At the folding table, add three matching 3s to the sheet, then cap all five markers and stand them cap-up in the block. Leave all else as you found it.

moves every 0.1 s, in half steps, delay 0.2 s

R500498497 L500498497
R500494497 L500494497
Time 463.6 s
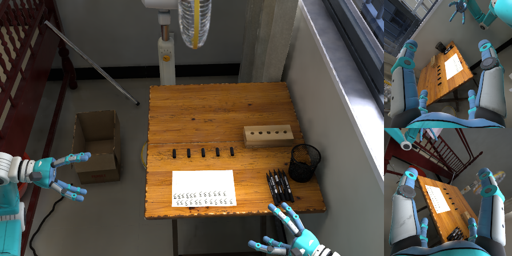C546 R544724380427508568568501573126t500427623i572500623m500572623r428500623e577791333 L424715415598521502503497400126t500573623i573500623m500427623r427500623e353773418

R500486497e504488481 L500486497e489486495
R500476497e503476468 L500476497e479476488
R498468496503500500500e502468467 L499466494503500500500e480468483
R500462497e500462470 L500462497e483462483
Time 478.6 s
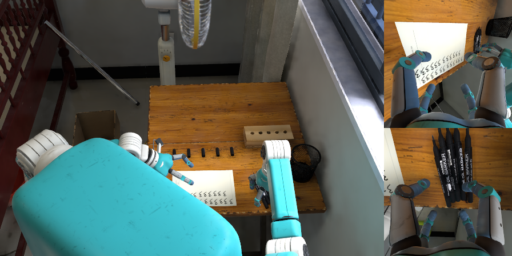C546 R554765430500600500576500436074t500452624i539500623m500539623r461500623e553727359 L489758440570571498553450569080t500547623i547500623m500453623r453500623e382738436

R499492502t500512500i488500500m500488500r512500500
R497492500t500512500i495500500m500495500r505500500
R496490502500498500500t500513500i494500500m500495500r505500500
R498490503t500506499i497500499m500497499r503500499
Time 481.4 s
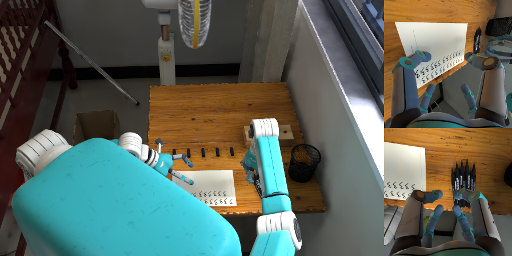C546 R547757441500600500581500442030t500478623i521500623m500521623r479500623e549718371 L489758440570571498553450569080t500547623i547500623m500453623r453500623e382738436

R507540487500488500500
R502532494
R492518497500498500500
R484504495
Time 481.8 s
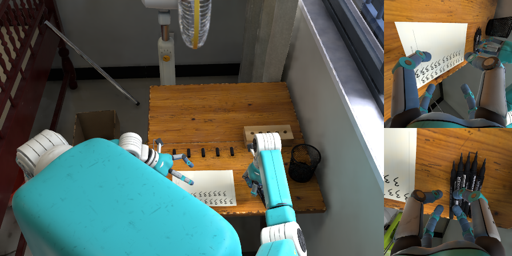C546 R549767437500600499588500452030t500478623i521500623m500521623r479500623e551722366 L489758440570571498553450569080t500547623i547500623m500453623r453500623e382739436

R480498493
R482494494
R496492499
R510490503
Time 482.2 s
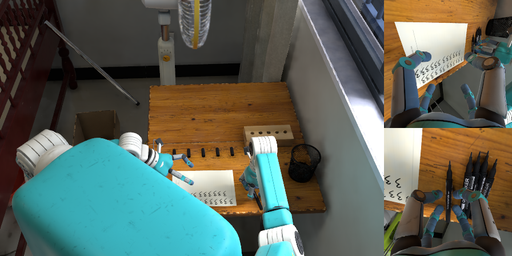C546 R546769436500600499588500453030t500478623i521500623m500521623r479500623e550724365 L489758440570571498553450569080t500547623i547500623m500453623r453500623e382739436

R515496503
R512506501
R501506498
R495506496
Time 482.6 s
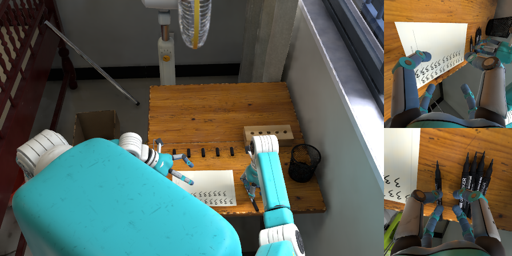C546 R548768437500600499588500453030t500478623i521500623m500521623r479500623e550724365 L489758440570571498553450569080t500547623i547500623m500453623r453500623e382739436

R491508496t500500501
R491506496r498500501
R492490497
R495470496
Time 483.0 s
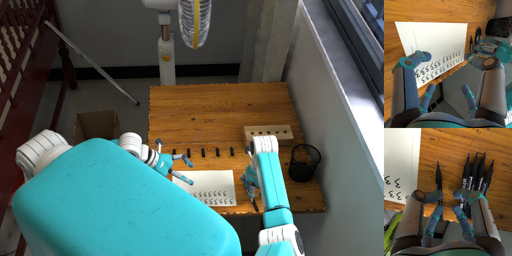C546 R547769437499600500588500453028t500480622i521500623m500521623r480500622e550724365 L489758440570571498553450569080t500547623i547500623m500453623r453500623e382739436

R496450505
R496440509
R493442513r501500500
R495452511
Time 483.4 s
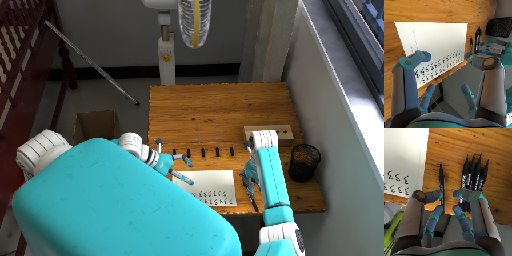C546 R546762437500600499588500453029t500479623i521500623m500521623r478500623e550723366 L489758440570571498553450569080t500547623i547500623m500453623r453500623e382739436

R498472506
hold
hold
hold
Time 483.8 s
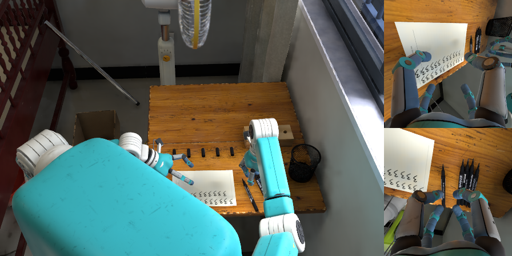C546 R546754439500600499588500453029t500479623i521500623m500521623r479500623e550719370 L489758440570571498553450569080t500547623i547500623m500453623r453500623e382739436

R491522491501502498500
R486546485
R486552485500502500500e495526479
R489546487500502500500
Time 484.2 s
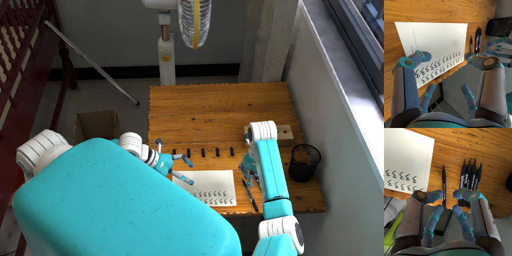C546 R544757438500600500588500452029t500479623i521500623m500521623r479500623e550720369 L489758440570571498553450569080t500547623i547500623m500453623r453500623e382739436

R494538491500502500500
R498530496
R498528499
R498526499
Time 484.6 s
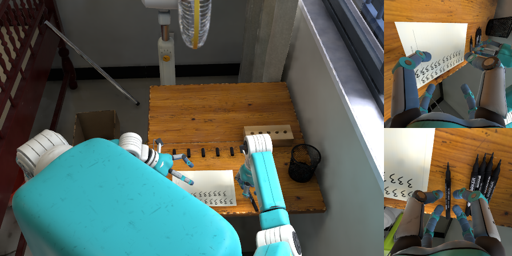C546 R543767436500600500587500451029t500479623i521500623m500521623r479500623e548725365 L489758440570571498553450569080t500547623i547500623m500453623r453500623e382739436

R500514500
hold
Ri501500500r499500500
Rt500504500i496500500m500496500r504500500
Rt500505500m500495500r505500500
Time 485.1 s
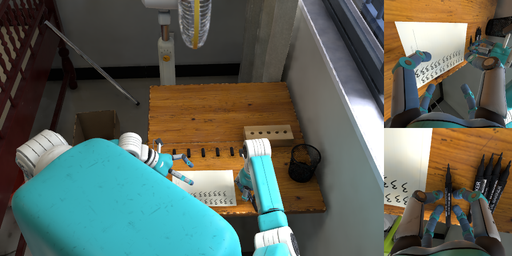C546 R543771436500600500587500451029t500479623i521500623m500521623r479500623e547726365 L489758440570571498553450569080t500547623i547500623m500453623r453500623e382739436

Rt500505500i495500500
Rt500505500i495500500m500495500r505500500
Rt500505500i495500500m500495500r505500500
Rt500501500i499500500m500495500r505500500
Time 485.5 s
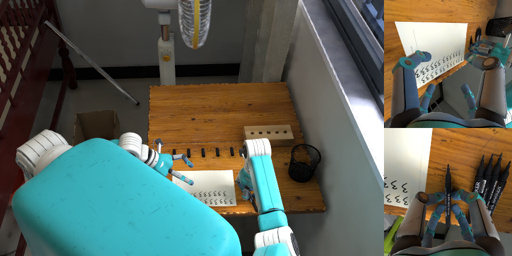C546 R543771437500600500587500451020t500483623i517500623m500517623r483500623e547726365 L489758440570571498553450569080t500547623i547500623m500453623r453500623e382739436

Rt500505497i492500496m500492496r508500496
Rt500515491i479500487m500479487r520500487
R500504497t500523485i469500477m500469477r530500477
Rt500523484i468500475m500468475r531500475
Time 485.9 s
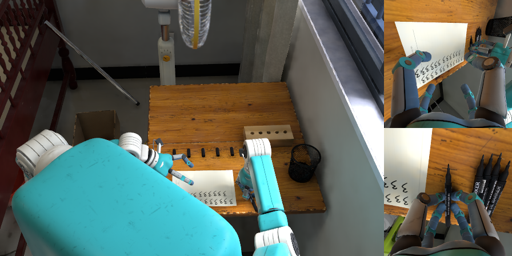C546 R543771436500600500587500451015t500486623i515500623m500514623r486500623e548726365 L489758440570571498553450569080t500547623i547500623m500453623r453500623e382739436

Ri469500477m500469476r530500477
hold
hold
Rt500521486
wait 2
R500470497 L498520499
R498438499 L497542498
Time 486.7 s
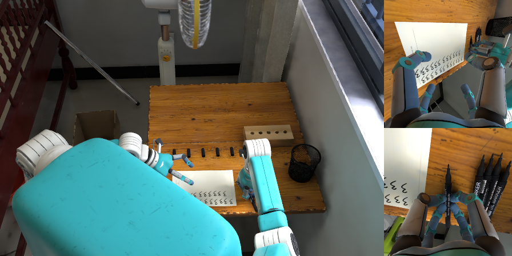C546 R543771436500600500587500451011t500488622i513500621m500513622r488500621e547726365 L489758440570571498553450569080t500547623i547500623m500453623r453500623e382739436

R493424503502492501500 L497540498
R486434505504482505500 L498526499
R476458510506466512500 L500520500
R465480517508452516500 L500518500
